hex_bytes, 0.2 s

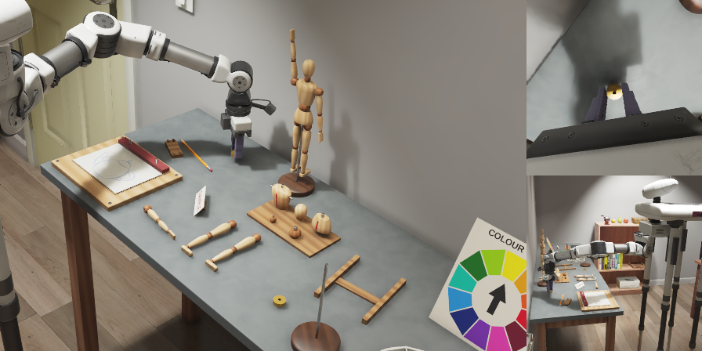R -9 1023 1702, 0 100 1, 26 1 -97, 27. Base. Camera 1056, 3 54 84, 100 -6 0

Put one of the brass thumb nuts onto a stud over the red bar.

63781777280E801467FEE800800800
